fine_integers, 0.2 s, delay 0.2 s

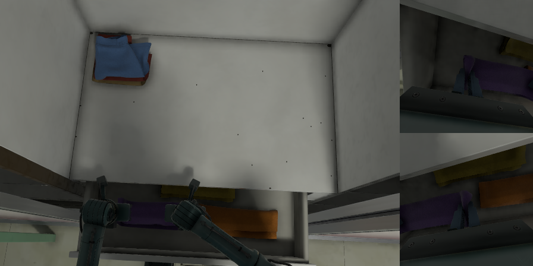R 317 53 716, 9 6 -99, -1 -100 -6, 10. L 314 248 719, 9 -8 -99, 0 -100 8, 9. Base. Camera 237 15 1916, 27 0 -96, 5 -100 1
31720,5335,71645,-30769,208,-1444,1001,31382,24835,71863,30595,119,1421,938,0,0,0

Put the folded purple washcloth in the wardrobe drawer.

31704,5609,68547,-31057,48,-501,524,31387,25167,68795,30900,4,479,573,-18,-1,0
